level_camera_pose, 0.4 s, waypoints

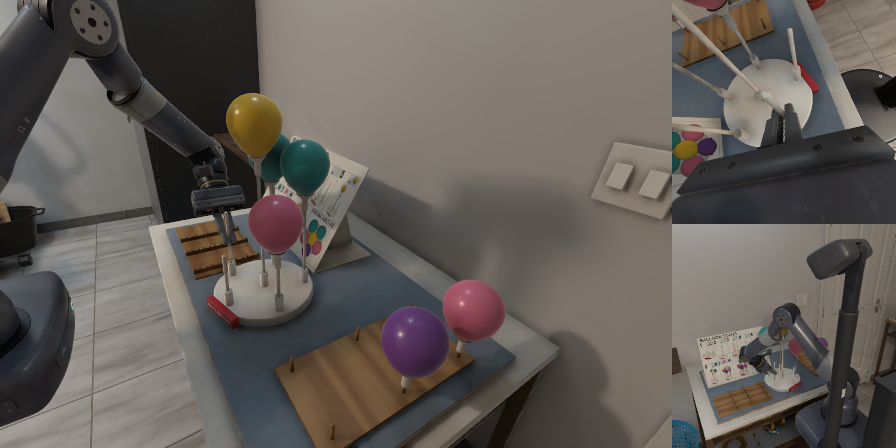R -228 370 643, 36 71 -60, -86 0 -52, 6. Base. Camera 1340, 2 45 90, 100 -5 0
R443592411536571440414500448006 B500500500

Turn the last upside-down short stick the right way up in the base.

R443595410536571440414500448000
